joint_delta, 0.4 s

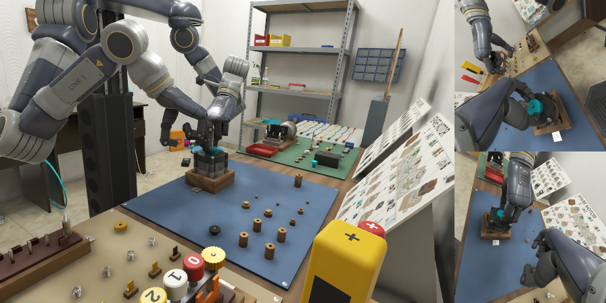R joints 61 36 -62 117 59 -94 -24, 407 -163 154, 0 0 -100, 58 81 0, 23, tips 16 21 106, 17 74 108, 6 44 74, -10 40 66, -21 39 60. L joints 33 39 -71 109 57 -82 -23, 369 -11 117, 0 0 -100, -17 99 0, 30, tips 15 -23 124, 23 -68 125, 7 -69 125, -10 -41 58, -21 -39 53. Torso joints 619. Base. Camera 764 -585 332, -49 82 -32, 85 53 6

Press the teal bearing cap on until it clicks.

R500500500499500500500501t500500500i500501499m500500500r500500500l500500499 L500500501499501500500488t500493498i500504499m500505499r499499499l500499499 B500500500
